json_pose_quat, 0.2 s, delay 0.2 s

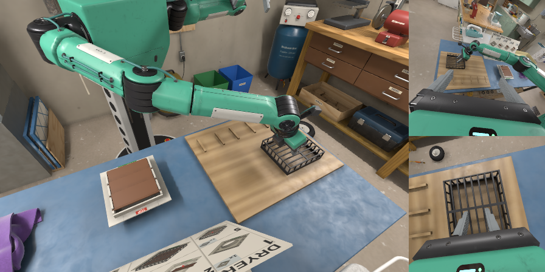R 782 140 915, 16 43 -89, 94 -35 0, 38. L 454 283 1275, 63 -59 -51, -58 -79 21, 110. Camera 878 -409 1430, -48 52 -71, 73 68 1
{"right": {"position": [0.782, 0.140, 0.915], "rotation": [0.136, -0.798, -0.554, -0.193], "gripper": 0.038}, "left": {"position": [0.454, 0.283, 1.275], "rotation": [0.238, 0.840, -0.219, 0.436], "gripper": 0.110}}

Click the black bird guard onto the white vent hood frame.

{"right": {"position": [0.781, 0.140, 0.926], "rotation": [0.135, -0.798, -0.555, -0.192], "gripper": 0.000}, "left": {"rotation": [0.238, 0.839, -0.220, 0.436]}}
